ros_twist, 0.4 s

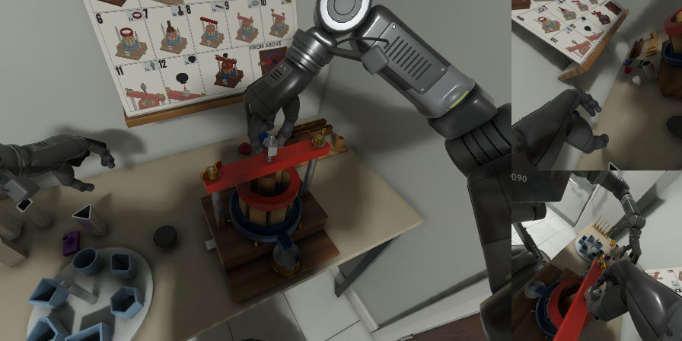R 427 -118 287, 0 -1 -100, -22 98 -1, 14, tips 15 25 124, 15 66 125, 7 43 67, -10 41 60, -22 40 54. L 520 232 181, 21 -15 -97, -79 55 -26, 44, tips 15 -17 125, 23 -77 126, 6 -76 125, -10 -41 66, -21 -39 60. Base. Head -13 43. Camera 112 -17 578, 65 -16 -74, -22 -98 2

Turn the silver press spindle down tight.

right_twist: {linear: {x: -0.001, y: -0.002, z: -0.002}, angular: {x: 0.00, y: -0.01, z: -1.91}}
right_gripper: {position: 0.000}
right_thumb: {thumb_x: 0.001, thumb_y: 0.014, thumb_z: -0.003}
right_index: {index_x: 0.004, index_y: -0.014, index_z: -0.004}
right_middle: {middle_x: 0.000, middle_y: 0.003, middle_z: -0.007}
right_ring: {ring_x: 0.000, ring_y: 0.001, ring_z: -0.005}
right_little: {little_x: -0.001, little_y: 0.003, little_z: -0.005}
left_twist: {linear: {x: 0.000, y: -0.001, z: 0.000}, angular: {x: 0.00, y: 0.00, z: 0.00}}
left_gripper: {position: 0.044}
left_thumb: {thumb_x: 0.000, thumb_y: 0.000, thumb_z: 0.000}
left_index: {index_x: 0.000, index_y: 0.000, index_z: 0.000}
left_middle: {middle_x: 0.000, middle_y: 0.000, middle_z: 0.000}
left_ring: {ring_x: 0.000, ring_y: 0.000, ring_z: 0.000}
left_little: {little_x: 0.000, little_y: 0.000, little_z: 0.000}
cmd_vel: {linear: {x: 0.000, y: 0.000}, angular: {z: 0.000}}
head: {pan: 0.00, tilt: 0.00}
